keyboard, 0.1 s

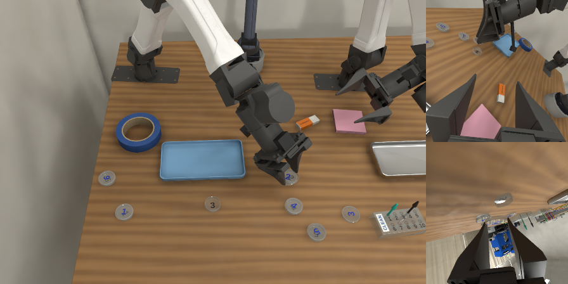R 166 659 430, 59 67 -45, 72 -19 67, 38. L 316 586 572, -86 42 -31, -45 -31 84, 75. Camera 702, 0 78 62, 100 0 0

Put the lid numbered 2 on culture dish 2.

R> d3 f3 w4 i1 x2
